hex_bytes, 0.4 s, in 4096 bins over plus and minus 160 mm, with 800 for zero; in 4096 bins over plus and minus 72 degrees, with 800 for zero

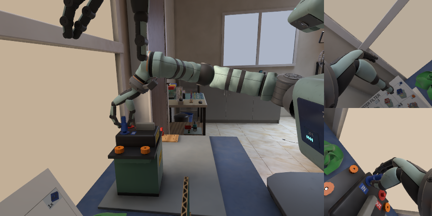R -125 176 584, 0 100 0, -100 0 -2, 14, tips 12 25 104, 20 52 105, 6 53 105. L -71 -32 275, -34 94 5, 93 34 -14, 81, tips 13 10 103, 18 -89 104, 3 -90 105. Base. Camera 413, -1 22 98, 100 4 0

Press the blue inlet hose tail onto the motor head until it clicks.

7FF80183D800800800FE782886F7B77FB7C87EF7FC7CD7E5800800800800800800000800800800800800800800800800800800800
